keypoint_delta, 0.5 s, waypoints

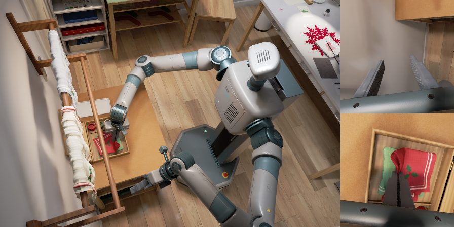R -149 1393 548, -13 98 -16, -92 -18 -34, 3. L 10 1069 208, -55 81 -19, 72 57 39, 61. Base. Camera 1448, 11 88 46, 99 -13 0

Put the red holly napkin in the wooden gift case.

R519509506487498496496498499 B500500500
